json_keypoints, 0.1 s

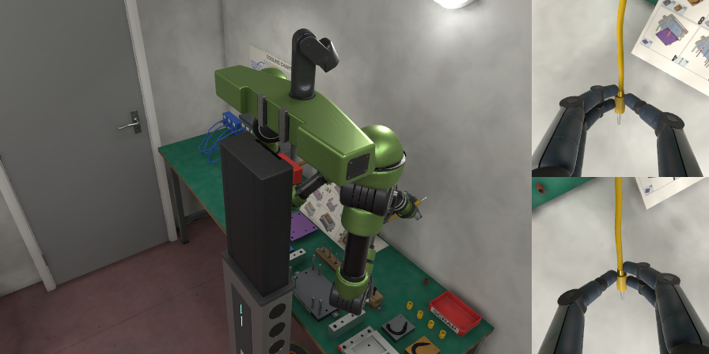R 477 -100 1218, 81 25 -53, 0 90 44, 8, tips 0 -12 145, 12 11 147, -12 14 147. L 477 95 1218, 81 -26 -53, 0 90 -44, 8, tips 0 13 144, 12 -11 146, -12 -13 147. Base. Camera -580 -784 2150, 44 69 -57, 84 -54 -1
{"right": {"points": [379.5, -130.1, 1280.6, 476.9, -112.1, 1211.4, 477.0, -87.2, 1223.6], "thumb": [0.0, -12.3, 144.7], "index": [11.5, 11.4, 146.7], "middle": [-11.5, 13.6, 146.7]}, "left": {"points": [379.9, 125.9, 1280.9, 477.3, 107.5, 1211.9, 477.2, 82.7, 1223.9], "thumb": [0.0, 12.9, 144.2], "index": [11.5, -10.9, 145.6], "middle": [-11.5, -12.6, 147.2]}, "base": [0.0, 0.0, 0.000]}

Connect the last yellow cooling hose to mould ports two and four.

{"right": {"points": [379.4, -129.3, 1280.8, 476.8, -108.0, 1213.3, 476.9, -90.0, 1222.0], "thumb": [0.0, 9.0, 134.0], "index": [11.5, -5.7, 138.9], "middle": [-11.5, -5.0, 138.7]}, "left": {"points": [379.8, 126.8, 1280.9, 477.2, 104.9, 1213.6, 477.1, 86.9, 1222.3], "thumb": [0.0, -7.8, 133.8], "index": [11.5, 4.4, 138.5], "middle": [-11.5, 7.2, 138.4]}, "base": [-5.5, 26.9, 0.000]}
